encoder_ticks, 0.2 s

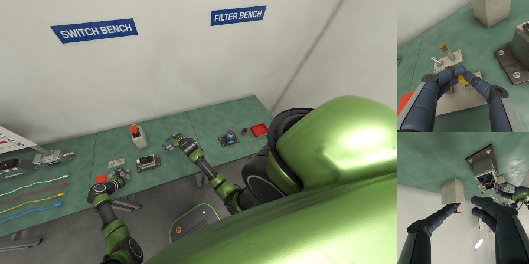R joints -10 -8 106 -12 -35 -101, 580 -76 980, 54 61 -58, -74 67 1, 30, tips 0 -24 145, 12 23 147, -12 23 147. L joints 16 3 79 43 -73 7, 611 254 859, 82 -9 -57, -41 -79 -46, 0, tips 0 10 145, 12 -3 144, -12 -12 147. Torso joints 737. Base. Camera 96 -36 1732, 50 -29 -82, -51 -86 0
1936,1956,3251,1911,1651,900,30,0,-24,145,12,23,147,-12,23,147,2231,2082,2943,2541,1220,2132,0,0,10,145,12,-3,144,-12,-12,147,737,0,0,2048

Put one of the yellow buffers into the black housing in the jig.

1936,1956,3251,1912,1651,900,30,0,-24,145,12,23,147,-12,23,147,2185,2065,3053,2487,1171,2242,0,0,3,143,12,-2,144,-12,-1,144,737,0,0,2048
